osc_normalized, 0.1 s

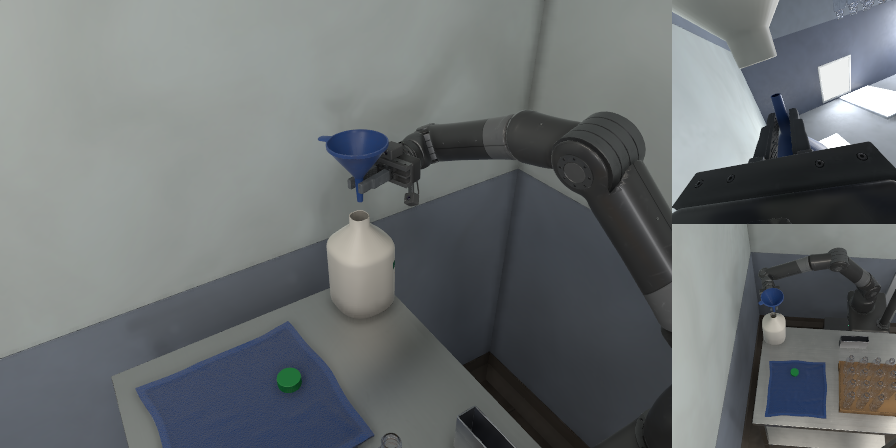R 608 337 295, -28 96 1, -96 -28 3, 17. Camera -164 772 828, 73 -36 -57, -48 -88 -6

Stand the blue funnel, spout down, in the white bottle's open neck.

[0.009, 0.001, -0.017, 0.000, 0.000, 0.000, 0.73]
